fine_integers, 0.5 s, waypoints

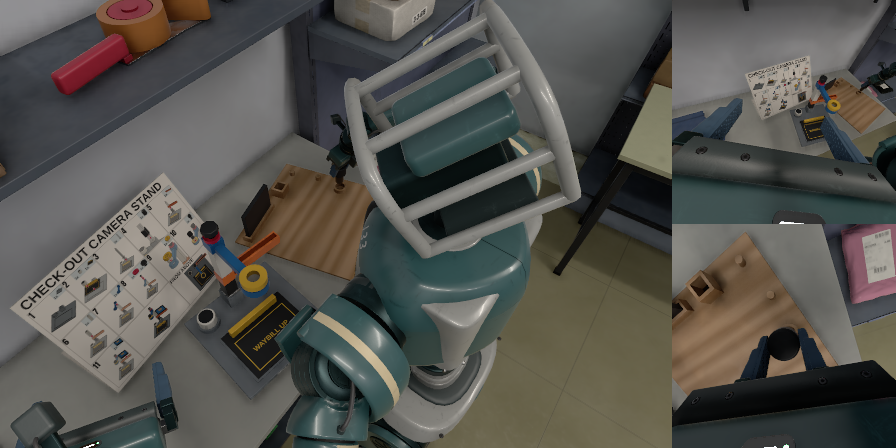R 494 -355 100, 34 -4 -94, -12 -99 0, 39. L 209 432 538, 80 -34 -50, -46 -88 -14, 110. Base. Camera -97 400 1039, 39 -49 -78, -79 -62 -1
49436,-35461,10029,30683,-1841,5374,3870,20929,43191,53777,25191,-7214,15077,11000,0,0,0

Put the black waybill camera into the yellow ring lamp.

44428,-20105,20568,31070,1465,5622,3271,20927,43200,53771,25190,-7214,15076,11000,-5,-10,0
